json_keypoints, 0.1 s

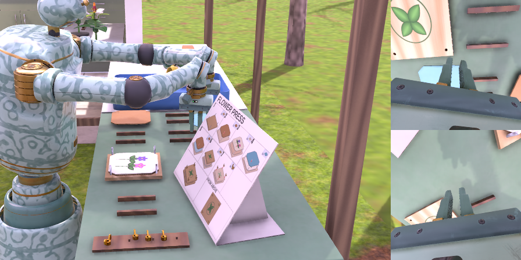R 594 -61 97, -1 0 -100, -98 19 1, 15. L 632 145 90, -1 -1 -100, -98 18 1, 15. Base. Camera 549 -1691 735, 3 93 -37, 100 -2 2
{"right": {"points": [594.9, -61.0, 216.6, 611.4, -64.2, 96.5, 576.9, -57.7, 96.7]}, "left": {"points": [633.7, 145.7, 210.4, 615.0, 147.9, 90.6, 649.7, 141.4, 90.3]}, "base": [0.0, 0.0, 0.000]}

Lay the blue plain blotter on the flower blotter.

{"right": {"points": [615.7, -48.9, 216.8, 633.7, -51.9, 96.9, 599.2, -45.1, 96.7]}, "left": {"points": [658.4, 156.2, 211.7, 641.2, 159.2, 91.6, 675.9, 152.5, 91.7]}}
